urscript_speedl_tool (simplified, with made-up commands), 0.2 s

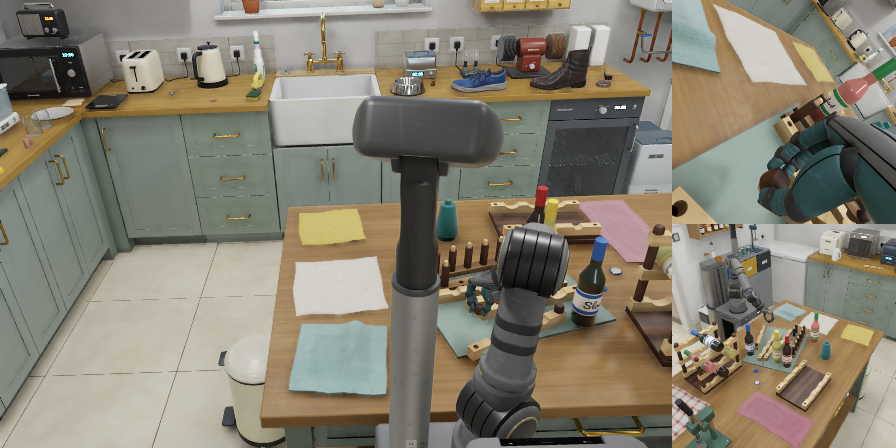R 295 805 970, 0 100 1, -50 0 87, 16, tips 13 25 104, 20 52 105, 5 53 105. Base. Camera 908, -2 51 86, 100 4 0

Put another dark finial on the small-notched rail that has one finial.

speedl(in_tool([0.116, -0.119, 0.070, 0.02, 0.00, -0.34]), a=5)
rq_move(252)
set_thumb([0.000, 0.000, 0.000])
set_index([0.000, 0.000, 0.000])
set_middle([0.000, 0.000, 0.000])
set_base([0.000, 0.000, 0.00])
